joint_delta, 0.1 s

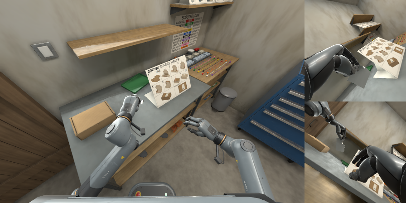R joints -31 18 13 131 102 -53 -72, 420 -206 915, 55 55 -63, 45 45 77, 30, tips 17 24 124, 26 70 125, 6 70 125, -13 40 67. L joints -9 21 -37 129 -44 -40 52, 512 74 1013, 73 -13 -67, -66 11 -74, 0, tips 17 -42 122, 24 -52 124, 6 -50 123, -14 -43 57. Torso joints 670. Base. Head -1 47. Camera 130 -1 1425, 69 -1 -73, -1 -100 0

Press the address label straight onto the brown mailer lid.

R498499500502500500499501t500500500i500500500m500500500r500500499 L499500500502498500500500t503489496i499509496m500502499r500501501 B506500573 E500500
